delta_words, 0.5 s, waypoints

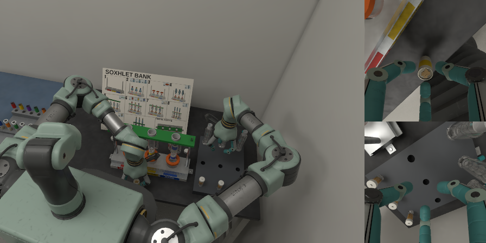R 247 858 647, -1 100 1, 93 0 36, 44, tips 0 -30 146, 26 15 146, -26 15 146. L -90 952 520, 0 100 0, 88 0 -48, 36, tips 0 26 146, 22 -13 146, -22 -13 146. Base. Camera 1008, 8 74 67, 99 -10 0

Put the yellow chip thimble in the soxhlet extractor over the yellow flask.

R right 0 tipaway 0 close 1t500500500i499500500m500500500 L down 6 tipaway 0 close 16t500490500i491505500m510506500 B500500500
